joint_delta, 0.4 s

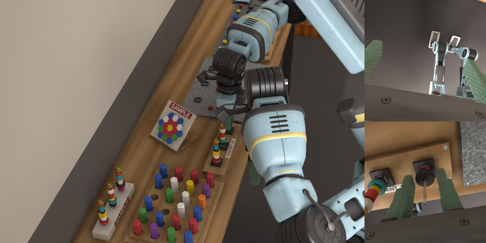R joints 126 20 -100 93 -85 82 -108, 516 -57 872, 0 1 -100, 1 -100 -1, 30. L joints 149 65 -81 124 -59 111 -114, 355 293 1093, 0 0 -100, 0 -100 0, 110. Torso joints 361. Base. Camera 187 1230 2040, 26 -71 -66, -95 -30 -5

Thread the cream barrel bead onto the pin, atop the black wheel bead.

R506501505500505506499508 B500500500
